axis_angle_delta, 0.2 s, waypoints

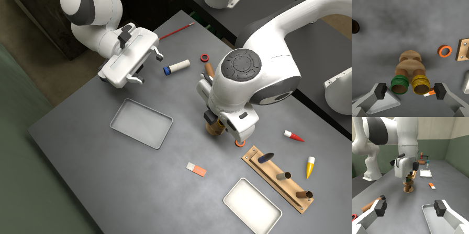R 639 -100 1019, -26 96 0, 96 26 0, 80. L 564 131 949, 0 0 -100, 10 99 0, 80. Camera 797 242 1591, -19 -29 -94, -77 64 -4

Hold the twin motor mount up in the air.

right position: 0.0 0.0 0.0
left gripper: 7.5
